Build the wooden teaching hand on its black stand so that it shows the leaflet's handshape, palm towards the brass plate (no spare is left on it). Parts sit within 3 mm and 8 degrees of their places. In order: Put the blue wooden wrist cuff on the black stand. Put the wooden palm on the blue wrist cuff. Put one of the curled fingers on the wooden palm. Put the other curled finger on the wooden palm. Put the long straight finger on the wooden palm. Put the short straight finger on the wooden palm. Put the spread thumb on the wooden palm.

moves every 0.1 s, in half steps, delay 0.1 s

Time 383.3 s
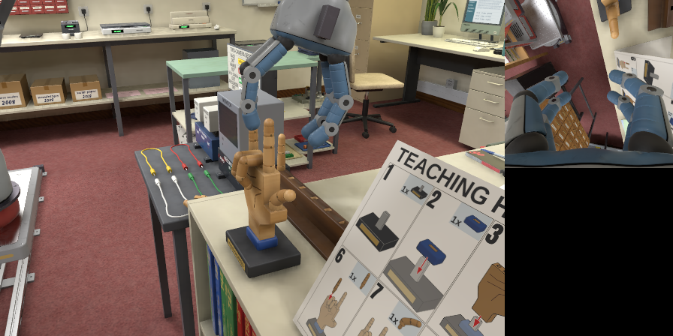C524 R508542370471595489595530508059t518462646i518538647m482538647r482462647e436466396

done
